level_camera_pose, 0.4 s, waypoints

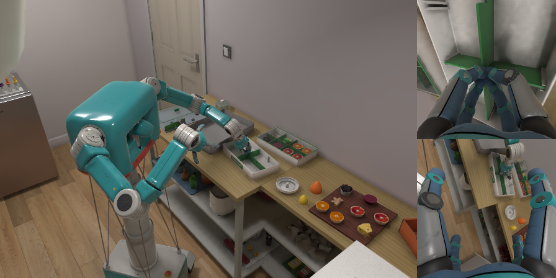R -55 762 1152, 18 64 75, 97 4 -26, 126, tips 0 -73 123, 72 0 123, 0 72 123, -72 0 123. L 183 1118 1595, 39 90 21, -27 33 -90, 0, tips 0 6 123, 5 0 123, 0 -6 123, -3 0 121. Base. Camera 1172, -2 54 84, 100 3 0
R486690538518564575597504474126t500500500i500500500m500500500r500500500 L546779649539590521473533410000t500500500i500500500m500500500r500500500 B500500500

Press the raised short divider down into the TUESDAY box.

R487691538 L546779649538590521473533410001t500505499i506500499m500496499r492500501
